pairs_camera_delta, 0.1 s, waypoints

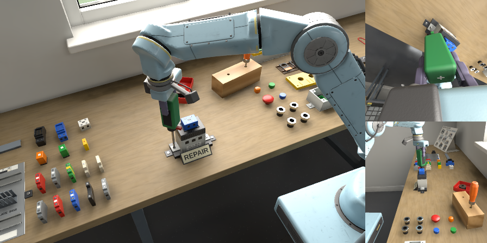R -45 -32 761, 7 69 72, 39 -68 62, 41. Base. Camera 727, -6 -70 -71

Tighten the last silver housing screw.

position x=+0 y=+3 z=+3 rotation rx=-1.2 ry=+0.0 rz=-0.2 grip=-9 | base forward=+0 left=+1 turn_left=+0.0
